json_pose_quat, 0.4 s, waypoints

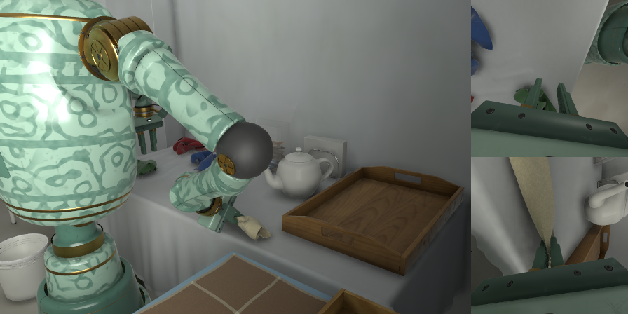R 319 -272 21, 76 0 -65, 65 -1 76, 6. L 363 190 124, 0 0 -100, -100 0 0, 31. Base. Camera -334 -904 495, 68 66 -31, 68 -73 -5
{"right": {"position": [0.319, -0.272, 0.021], "rotation": [0.294, 0.645, 0.639, 0.299], "gripper": 0.006}, "left": {"position": [0.363, 0.190, 0.124], "rotation": [0.000, 0.706, -0.708, 0.002], "gripper": 0.031}, "base": [0.000, 0.000, 0.000]}

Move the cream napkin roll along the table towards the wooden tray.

{"right": {"position": [0.318, -0.271, 0.021], "rotation": [0.295, 0.645, 0.639, 0.299], "gripper": 0.016}, "base": [0.000, 0.000, 0.001]}
